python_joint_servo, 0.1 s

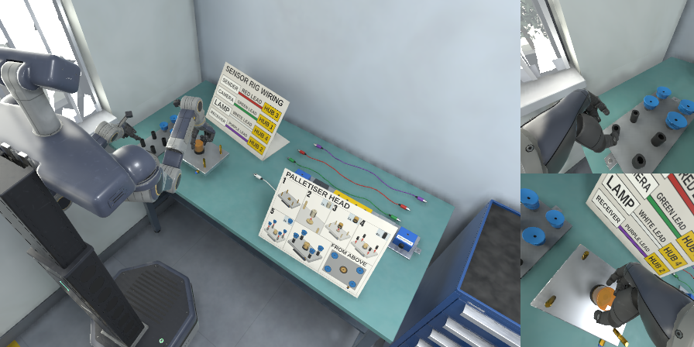R joints -27 46 13 65 -16 -97 22, 552 -36 104, -39 6 -92, 91 -15 -40, 36, tips 15 12 125, 15 82 125, 6 43 74, -10 40 66, -21 39 59. L joints -22 -7 19 113 -23 -65 80, 474 256 86, 49 -23 -84, -44 -90 -1, 23, tips 15 -20 124, 15 -74 126, 6 -44 74, -10 -40 66, -21 -39 60. Torso joints 661. Base. Camera -296 -754 1176, 59 29 -76, 48 -88 4
right.servo_j([-0.477, 0.804, 0.231, 1.135, -0.275, -1.700, 0.392])
right.gripper.move(0.036)
right.move_thumb(0.015, 0.012, 0.125)
right.move_index(0.015, 0.082, 0.125)
right.move_middle(0.006, 0.043, 0.074)
right.move_ring(-0.010, 0.040, 0.066)
right.move_little(-0.021, 0.039, 0.059)
left.servo_j([-0.376, -0.116, 0.338, 1.974, -0.400, -1.136, 1.393])
left.gripper.move(0.023)
left.move_thumb(0.015, -0.020, 0.124)
left.move_index(0.015, -0.074, 0.126)
left.move_middle(0.006, -0.044, 0.074)
left.move_ring(-0.010, -0.040, 0.066)
left.move_little(-0.021, -0.039, 0.060)
torso.move(0.661)
base.move(0.000, 0.000, 0.000)

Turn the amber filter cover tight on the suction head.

right.servo_j([-0.422, 0.808, 0.176, 1.122, -0.119, -1.673, -0.052])
right.move_middle(0.006, 0.044, 0.074)
right.move_ring(-0.010, 0.040, 0.065)
right.move_little(-0.021, 0.040, 0.059)
left.move_index(0.015, -0.073, 0.126)
left.move_middle(0.006, -0.043, 0.073)
left.move_ring(-0.010, -0.041, 0.066)
left.move_little(-0.022, -0.039, 0.059)
